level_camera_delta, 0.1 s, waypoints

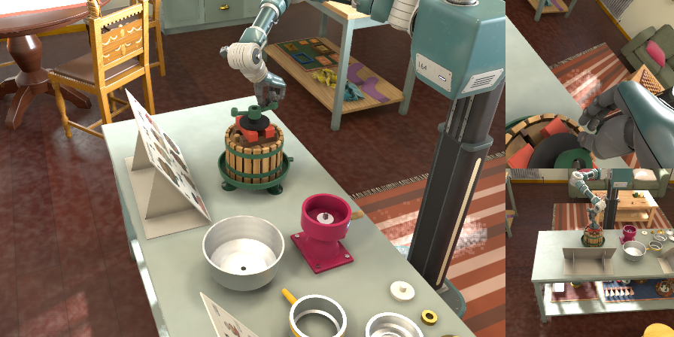R 48 718 1282, -1 100 1, 73 0 69, 6, tips 15 36 124, 24 57 126, 7 57 125, -10 40 66, -21 39 59. Base. Camera 980, 1 60 80, 100 -1 0

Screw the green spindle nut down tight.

R513501448497499497501t499500500i500500500m500500500r500500500l500500501 B500500500
